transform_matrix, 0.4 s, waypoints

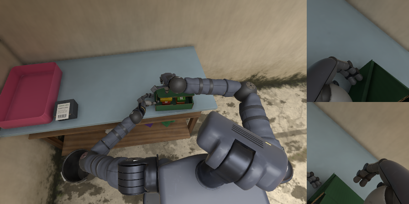R 544 77 220, 14 3 -99, 97 19 14, 52, tips 15 14 125, 23 80 126, 7 81 125, -10 41 66, -21 39 59. L 568 138 63, 41 -83 -38, -82 -51 24, 54, tips 18 -11 124, 24 -80 125, 7 -80 125, -10 -40 66, -21 -39 59. Base. Camera -15 152 972, 52 -1 -85, -5 -100 -2
right matrix: -0.190 0.972 0.138 0.544 0.982 0.189 0.026 0.077 -0.001 0.141 -0.990 0.220; gripper: 0.052; thumb: 0.015 0.014 0.125; index: 0.023 0.080 0.126; middle: 0.007 0.081 0.125; ring: -0.010 0.041 0.066; little: -0.021 0.039 0.059
left matrix: 0.395 -0.823 0.407 0.568 -0.210 -0.512 -0.833 0.138 0.894 0.244 -0.375 0.063; gripper: 0.054; thumb: 0.018 -0.011 0.124; index: 0.024 -0.080 0.125; middle: 0.007 -0.080 0.125; ring: -0.010 -0.040 0.066; little: -0.021 -0.039 0.059
base: 0.000 0.000 0.000

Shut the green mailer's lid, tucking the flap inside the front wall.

right matrix: -0.193 0.972 0.137 0.544 0.981 0.191 0.026 0.078 -0.001 0.139 -0.990 0.219; little: -0.021 0.039 0.058
left matrix: 0.397 -0.822 0.408 0.568 -0.212 -0.515 -0.831 0.138 0.893 0.244 -0.379 0.057; gripper: 0.038; thumb: 0.009 -0.017 0.124; index: 0.024 -0.079 0.125; little: -0.021 -0.039 0.058
base: 0.000 0.000 -0.001
